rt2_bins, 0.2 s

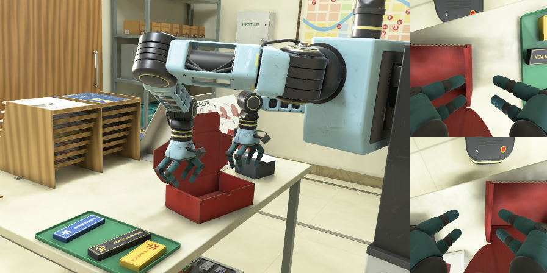R 453 -117 109, 1 0 -100, 4 100 0, 60, tips 19 -38 120, 19 39 120, -19 38 120, -19 -38 120. L 465 163 108, 0 0 -100, 4 100 0, 40, tips 19 28 112, 19 -28 112, -19 -28 112, -19 28 112. Base. Camera -336 911 516, 67 -70 -23, -72 -70 5

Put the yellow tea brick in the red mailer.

0 128 128 128 128 128 128 116 128 128 128 128 128 128 128 128 128 128 128 128 128 128 128 128 128 128 149 128 132 134 128 123 133 128 123 133 128 133 133 128 128 128
